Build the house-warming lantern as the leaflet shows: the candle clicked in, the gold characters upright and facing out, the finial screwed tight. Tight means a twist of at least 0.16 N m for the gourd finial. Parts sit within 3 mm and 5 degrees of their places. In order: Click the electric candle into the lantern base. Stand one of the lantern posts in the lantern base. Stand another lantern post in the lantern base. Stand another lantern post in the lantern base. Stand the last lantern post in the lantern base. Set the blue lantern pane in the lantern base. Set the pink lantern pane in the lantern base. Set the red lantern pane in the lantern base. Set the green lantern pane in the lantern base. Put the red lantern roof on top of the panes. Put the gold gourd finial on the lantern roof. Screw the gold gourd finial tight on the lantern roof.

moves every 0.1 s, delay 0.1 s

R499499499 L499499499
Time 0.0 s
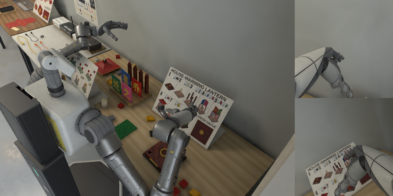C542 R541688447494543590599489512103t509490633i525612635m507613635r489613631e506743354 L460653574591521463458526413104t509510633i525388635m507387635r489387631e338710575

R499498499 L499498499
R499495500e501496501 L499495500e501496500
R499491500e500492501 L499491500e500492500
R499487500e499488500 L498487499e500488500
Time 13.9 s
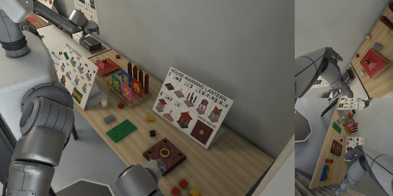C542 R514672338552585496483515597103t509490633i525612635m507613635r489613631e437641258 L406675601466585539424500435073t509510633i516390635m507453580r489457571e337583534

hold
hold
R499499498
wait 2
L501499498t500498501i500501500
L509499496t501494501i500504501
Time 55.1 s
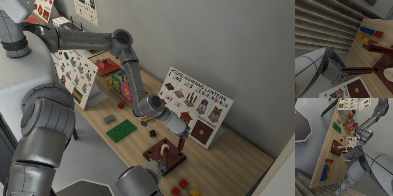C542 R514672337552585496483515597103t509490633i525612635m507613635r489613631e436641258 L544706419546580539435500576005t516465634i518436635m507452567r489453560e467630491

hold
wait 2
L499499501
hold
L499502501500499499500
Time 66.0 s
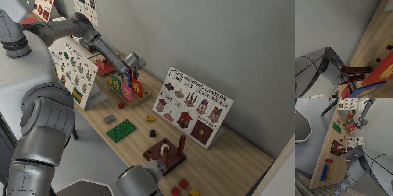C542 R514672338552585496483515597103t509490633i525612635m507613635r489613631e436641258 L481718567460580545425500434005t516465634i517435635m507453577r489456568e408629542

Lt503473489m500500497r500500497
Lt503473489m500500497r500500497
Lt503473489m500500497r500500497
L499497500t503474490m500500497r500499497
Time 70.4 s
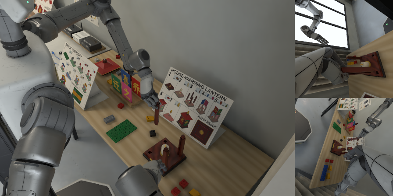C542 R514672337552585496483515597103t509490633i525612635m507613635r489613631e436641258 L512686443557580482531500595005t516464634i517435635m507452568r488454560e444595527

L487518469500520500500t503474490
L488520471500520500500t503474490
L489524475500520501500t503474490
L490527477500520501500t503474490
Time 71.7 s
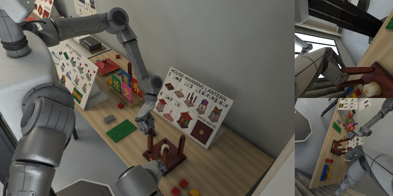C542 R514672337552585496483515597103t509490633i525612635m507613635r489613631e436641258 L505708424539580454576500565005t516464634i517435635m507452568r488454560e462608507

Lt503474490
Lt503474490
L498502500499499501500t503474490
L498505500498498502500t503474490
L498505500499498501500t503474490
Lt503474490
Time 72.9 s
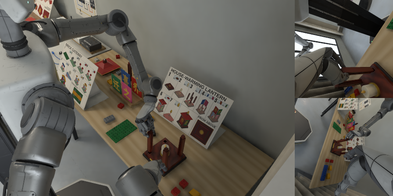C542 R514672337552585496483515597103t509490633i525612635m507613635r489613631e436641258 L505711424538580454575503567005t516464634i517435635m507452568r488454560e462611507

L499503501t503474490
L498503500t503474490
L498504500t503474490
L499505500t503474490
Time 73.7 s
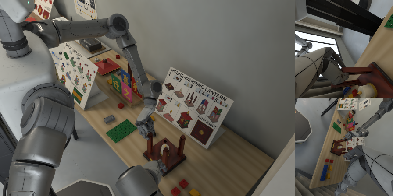C542 R514672337552585496483515597103t509490633i525612635m507613635r489613631e436641258 L505715424538580453575503566005t516464634i517435635m507452568r488454560e462615506

L499501501t503474490
Lt503474490
Lt503474490
Lt502480493i503520492
Lt501493498i501507498
Lt500501500i501500500
Li500499500
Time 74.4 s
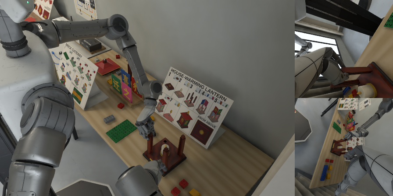C542 R514672337552585496483515597103t509490633i525612635m507613635r489613631e436641258 L505715424539580453575503566006t516465634i517434635m507452568r488454560e462615506

Lt500501500
Li500499500
Lt500502500i500498500
L498499500t499506500i500494500m500501503r500501503
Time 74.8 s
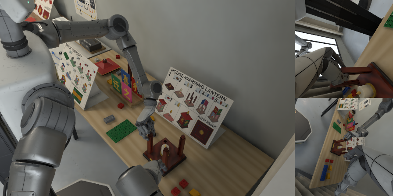C542 R514672337552585496483515597103t509490633i525612635m507613635r489613631e436641258 L505716424538580454575503567009t516467634i517432635m507452568r488454560e462616506

Li499494500m500501505r500501506
Li499496500m499501506r501501506
L499497500t500501500m499500507r501501506
L499489500t499503500i500497500m499500507r501501505
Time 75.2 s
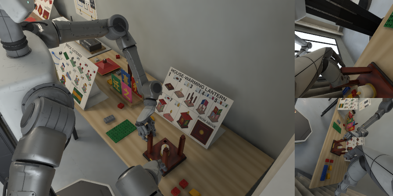C542 R514672337552585496483515597103t509490633i525612635m507613635r489613631e436641258 L505716424538580454575503567017t515472634i516426636m507453573r489455566e462616506

L498480501r500501504
L497472505501497500500r500501503
R498499500 L496468511501494500500m500500502
L493470525501490501500t500501500
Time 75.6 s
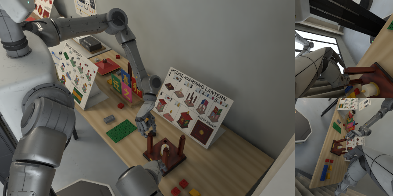C542 R514672337552585496483515597103t509490633i525612635m507613635r489613631e436641258 L504705426540580456572502570021t514475634i516423636m506453579r489457571e460606511

L489474538501488502500t500501500
L487479548501486502500
L486484551501485502500
L486488552501485502500
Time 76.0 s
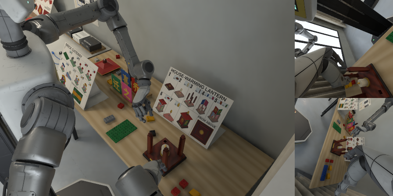C542 R514672337552585496483515597103t509490633i525612635m507613635r489613631e436641258 L500696445546582467556502583021t514476634i516423636m507453580r489457571e446597525

L486490552501485502500
L486492552501485502500
L487493553502485502500
L487494554501485503500
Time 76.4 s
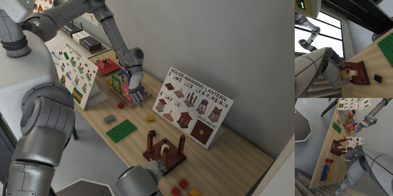C542 R514672337552585496483515597103t509490633i525612635m507613635r489613631e436641258 L495693468550584479536502593021t514476634i516423636m507453580r489457571e428592537

L487495554501485503500e464487515
L486496554501485503500e466488512
L487496553501485502500e468491510
L487497553501485502500e468493509
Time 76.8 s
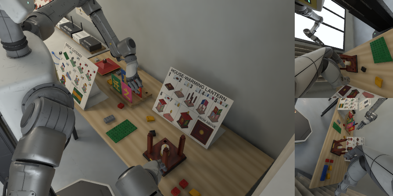C542 R514672337552585496483515597103t509490633i525612635m507613635r489613631e436641258 L490691491550586491515502599021t514476634i516423636m507453580r489457571e413588542

L487498554501485503500e467499509
L487499554501485503500e468503508
L487500554501485503500e469505507
L487500554500485502500
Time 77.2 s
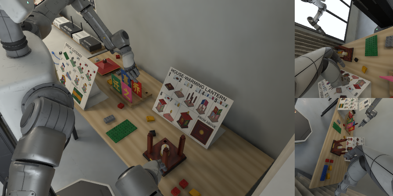C542 R514672337552585496483515597103t509490633i525612635m507613635r489613631e436641258 L485691511548588501496502600022t514476634i516423636m507453580r489457571e402588545

L487500554500485502500
L488502553500485502500e479506503
L488503553500484503500e482506502
L488503553500484503500e485507502
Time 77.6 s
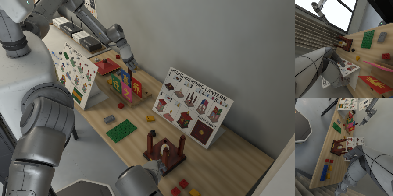C542 R513672337552585496483515597103t509490633i525612635m507613635r489613631e436641258 L479692537542590511471502596022t514476634i516423636m507453580r489457571e389590547

L488504553500485503500e488505501
L488506553500485502500e491512502
L488507552500485502500
L489508548500486502500
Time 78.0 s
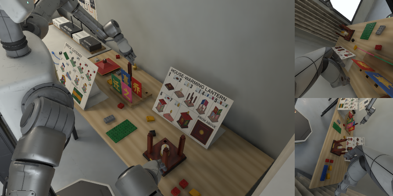C542 R513672338552585496483515597103t509490633i525612635m507613635r489613631e436641258 L474695560535592519451501587022t514476634i516423636m507453580r489457571e385594548

L490509542500488502500
L492511535500489501500
L494511527500491501500
L496512517501493501500
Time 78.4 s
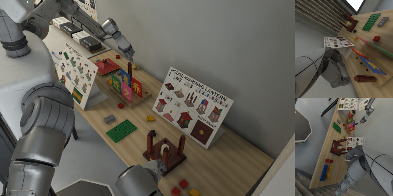C542 R513672338552585496483515597103t509490633i525612635m507613635r489613631e436641258 L471699576530593522438501578022t514476634i516423636m507453580r489457571e386600548

L498511510501495501500
L498507503
hold
hold
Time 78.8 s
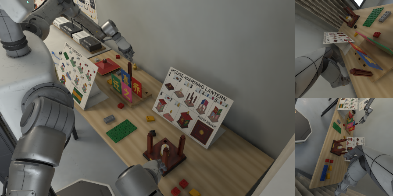C542 R513672338552585496483515597103t509490633i525612635m507613635r489613631e436641258 L470703579528593524434500575022t514476634i516423636m507453580r489457571e387602548

L500499499
hold
hold
L499499499
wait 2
L500499498
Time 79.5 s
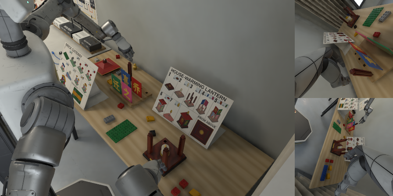C542 R513672338552585496483515597103t509490633i525612635m507613635r489613631e436641258 L470703579528593524434500575022t514476634i516423636m507453580r489457571e387602548

hold
hold
hold
L500509499
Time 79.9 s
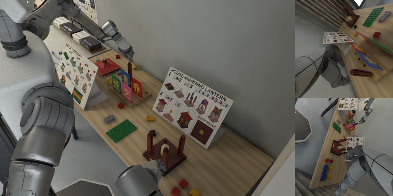C542 R513672338552585496483515597103t509490633i525612635m507613635r489613631e436641258 L470703579528593524434500575022t514476634i516423636m507453580r489457571e387602548

L500520498500499499500
L500528498
L499528500t500499500i500502500
L499522499t500498500i500503500
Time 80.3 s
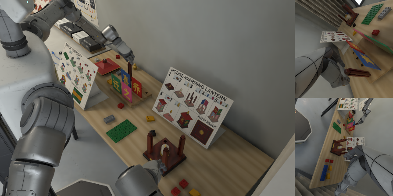C542 R513672338552585496483515597103t509490633i525612635m507613635r489613631e436641258 L471712578528593524434501575022t514476634i516423636m507453580r489457571e388608548

L498514499t501489498i501512498m500500498r500500498
L499506499t500498500i500502500m500500501r499500500
Lt500494499i500507498m500499500r500500499
Lt499504501i499496501m500500502r500500501
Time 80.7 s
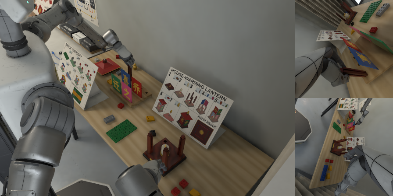C542 R513672337552585496483515597103t509490633i525612635m507613635r489613631e436641258 L470717578529593524434501575013t515470633i517429635m507453579r489457571e389614548

Lt499502501i499500501
Lt500499501i500501501
Lt500496500i500505500
Lt501494500i501507500
Lt501495500i500506500
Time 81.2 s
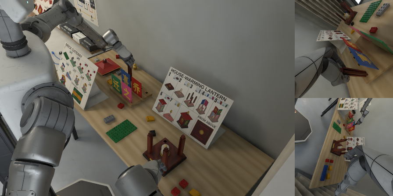C542 R513672338552585496483515597103t509490633i525612635m507613635r489613631e436641258 L470717578529593524434501575012t515470634i517430636m507453579r489457571e389614548

Li501506500
Lt500499500i500503499
Lt501490497i502513496m500499499r500500499
Lt502479493i504522491m500500497r500500497
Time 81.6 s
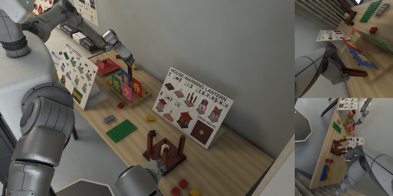C542 R513672337552585496483515597103t509490633i525612635m507613635r489613631e436641258 L470717578529593524434501575007t516467635i517434636m507454579r489457571e389614548

Lt503472489i505528488m500500497
Lt502480493i503520492m500500497r500500497
Lt501488497i501512496m500500497r500500497
Lt501489497m500500497r500500497
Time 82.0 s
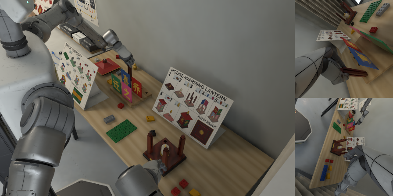C542 R514672338552585496483515597103t509490633i525612635m507613635r489613631e436641258 L470717578529593524434501575005t516465634i517436635m507453576r489457568e389614548

Lt501488496m500500497r500500497
Lt501488496i501512496m500500497r500499497
Lt501488496m500500497r500499497
hold
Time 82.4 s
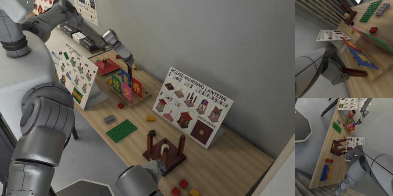C542 R513672338552585496483515597103t509490633i525612635m507613635r489613631e436641258 L470717578529593524434501575006t516466634i517436635m507453572r489456564e389614548

Lt501487496m500500497r500499498
L500499500
hold
Lt501487496m500499498r500499499
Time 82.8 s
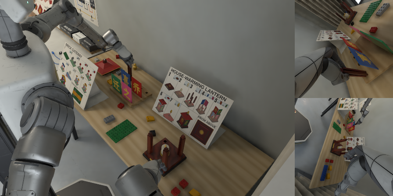C542 R513672338552585496483515597103t509490633i525612635m507613635r489613631e436641258 L471717579529593524434501575006t516466634i517436635m507452568r489454561e390614548

Lt501487496
Lt501487496r500499499
L499494500t501487496
L499485500t501487496
L499474499t501487496
L499465499t501487496e496471502
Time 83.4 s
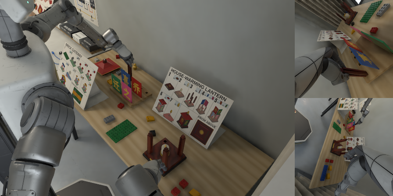C542 R514672338552585496483515597103t509490633i525612635m507613635r489613631e436641258 L471715579529593525434501575006t516466634i517436635m507452568r489454560e389612548

L499457499t501486496i502513495
L499451499t502483495i503516494
L501450495500498500500t502480494i503519493
L505454487500494501500t502478492i504521492
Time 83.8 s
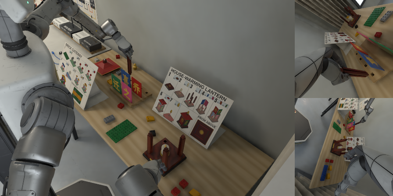C542 R513672338552585496483515597103t509490633i525612635m507613635r489613631e436641258 L470695579529592525433500575006t516466634i517436635m507452568r489454560e383595548

L510462474499490501500t502480493i503519493e485473496
L516471460499486500500t502478492i504521491
L520479451499484499500t502476491i503524490
L522484447499484499500t503474490i505527488
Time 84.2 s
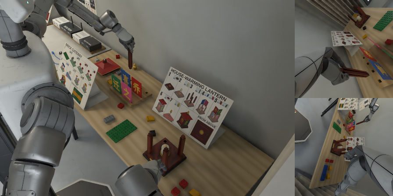C542 R513672338552585496483515597103t509490633i525612635m507613635r489613631e436641258 L476681566523593529422500562005t516465634i517436635m507452568r489454560e378584546

L522488446500485500500t503473489
L521491446500485500500t503473489
L521492446500484500500t503473490
L521493447500484500500t502474490e532495497
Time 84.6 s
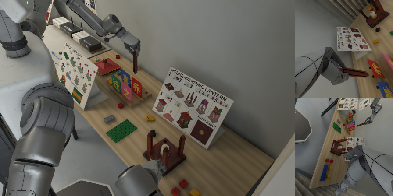C542 R514672337552585496483515597103t509490633i525612635m507613635r489613631e436641258 L484677547517593533411500545005t516465634i517436635m507452568r489454560e384578545

L522494446500484500500t502474490e533506499
L521497447500484500500t502474489e539509498
L521497446500484500500t502473489e549506493
L522498446501484500500t502473489e558503487
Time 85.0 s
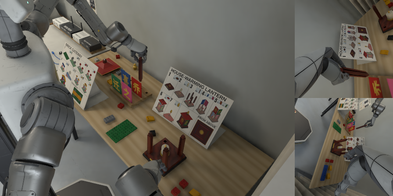C542 R513672337552585496483515597103t509490633i525612635m507613635r489613631e436641258 L494675522507593536402500520005t516465634i517436635m507452568r489454560e403579543

L522499446501484500500t502474490e563503481
L522499446501484499500t502474490e565502475
L522499446500484499500t502474490e566503468
L522501447500484500500t502474490e565505463
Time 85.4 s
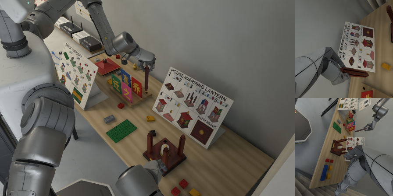C542 R514672337552585496483515597103t509490633i525612635m507613635r489613631e436641258 L502675503500593537400500499005t516465634i517436635m507452568r489454560e423579537

L522502448500484500500t502474490e562507458
L522503447501484500500t502474490e560508452
L522504447501484500500t502474490e555510449
L521505447500484500500t502474490e549513447
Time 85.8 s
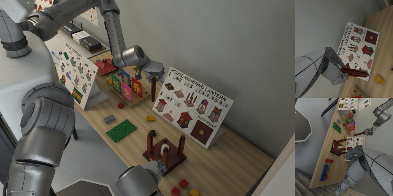C542 R514672337552585496483515597103t509490633i525612635m507613635r489613631e436641258 L512676477490593536404500473005t516465634i517436635m507452568r489454560e454583515

L521507448500484500500t502474490e543517447
L521509449500484500500t502474490e539518443
L520512451500484499500t502474490
L518515455500485499500t502474490
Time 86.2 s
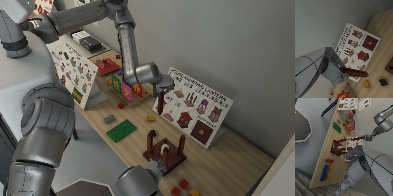C542 R514672337552585496483515597103t509490633i525612635m507613635r489613631e436641258 L522680455481593532413499450005t516465634i517436635m507452568r489454560e470590492

L514518463500488499500t502474490
L509519475500491499500t502474490
L505523488500494499500t502474490
L501531496t502474490e505522484
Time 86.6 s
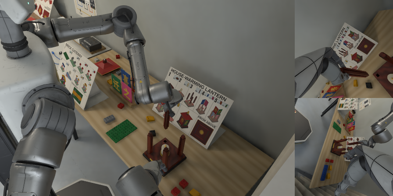C542 R514672337552585496483515597103t509490633i525612635m507613635r489613631e436641258 L527688441476593529423500436005t516465634i517436635m507452567r489454560e476601478

L499534500500499500500t502474490e503525488
L498532500t502474490e502524490
L499527500t502474490
L499521500t502474490
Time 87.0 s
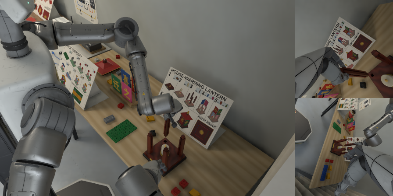C542 R514672337552585496483515597103t509490633i525612635m507613635r489613631e436641258 L528702441475593528424499435005t516465634i517436635m507452568r489454560e477610474

L499512501t502474490
Lt501477491i504523490
L498500500t500485496i503515495m500499500
L498499500500500499500t500489497i502512496
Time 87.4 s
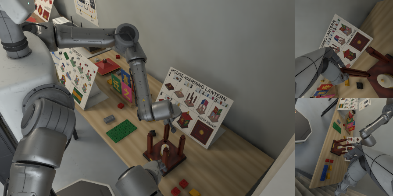C542 R514672337552585496483515597103t509490633i525612635m507613635r489613631e436641258 L528707441475593528424500435005t516465634i517436635m507452568r489454560e477613473

Lt500489497
Lt500487496
Lt500487496
Lt500487496
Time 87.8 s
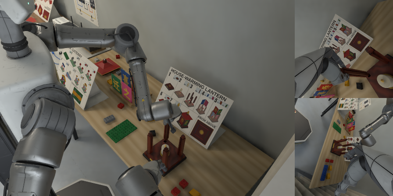C542 R514672337552585496483515597103t509490633i525612635m507613635r489613631e436641258 L528707441476593528424500435007t516466634i517436635m507451567r489454560e477613474

Lt500488496
L498498501t500488496
Lt500488496
Lt500487496
Lt500487496
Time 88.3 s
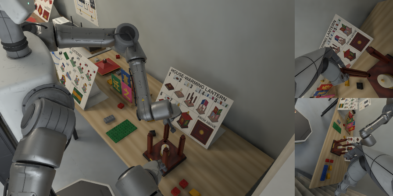C542 R514672337552585496483515597103t509490633i525612635m507613635r489613631e436641258 L528707441476593528424500435007t516466634i517436635m507451567r489454560e477613474

Lt500487496
L498500500t500487496
L497503500501499499500t500487496
L496507500501498499500t500487496
L496507500501498499500t500488496
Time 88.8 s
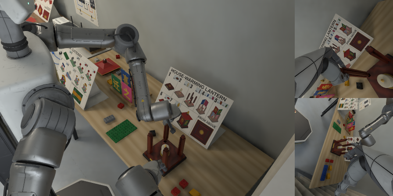C542 R514672337552585496483515597103t509490633i525612635m507613635r489613631e436641258 L527709441476593529425501434007t516466634i517435635m507451567r489454560e477614473

L498505501t500488496
L499504501t500488497
L499503500t500487497
L498503500t500487497
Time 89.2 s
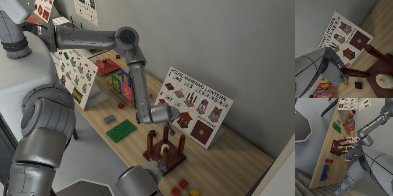C542 R514672337552585496483515597103t509490633i525612635m507613635r489613631e436641258 L527711441476593529426502433007t516466634i517436635m507451567r489454560e477616472

L498504500t500487496
L498505500t500487496
L499506500t500487496
L499506501t500487496
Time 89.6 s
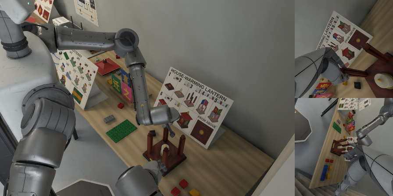C542 R514672337552585496483515597103t509490633i525612635m507613635r489613631e436641258 L527713441476593529426502433007t516466634i517435635m507451567r489454560e476617472

L499506501t500488496
Lt500488496
L498501500t500487496
Lt500485495i503515495
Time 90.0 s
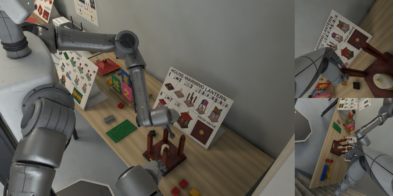C542 R514672337552585496483515597103t509490633i525612635m507613635r489613631e436641258 L527715441476593529426502433007t516466634i517435635m507451567r489454560e476619471

Lt500486496i502513496
Lt500488497i502511497
Lt500496499i500504499
Lt500501500i500500499
Li499500500
